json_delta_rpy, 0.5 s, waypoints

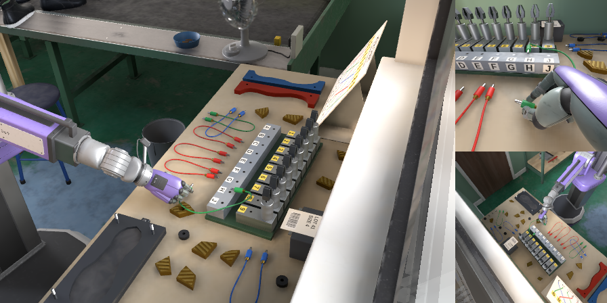R 651 279 22, 1 64 -77, 100 -1 0, 0, tips 14 39 122, 16 62 122, 7 32 70, -8 29 64, -17 31 56. Base. Camera 1395 -474 962, -48 63 -61, 81 58 -4

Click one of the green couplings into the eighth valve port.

{"arm": {"position": {"x": 0.4, "y": 1.9, "z": 22.9}, "rotation": {"roll": -0.3, "pitch": 0.0, "yaw": 0.1}, "thumb": {"thumb_x": 2.0, "thumb_y": 11.9, "thumb_z": -5.0}, "index": {"index_x": 1.7, "index_y": -12.1, "index_z": -3.1}, "middle": {"middle_x": 0.0, "middle_y": -0.7, "middle_z": 0.6}, "ring": {"ring_x": -0.5, "ring_y": -0.8, "ring_z": -0.9}, "little": {"little_x": -0.1, "little_y": 0.0, "little_z": 0.2}}, "base": {"forward": -0.5, "left": -0.2, "turn_left": 0.0}}
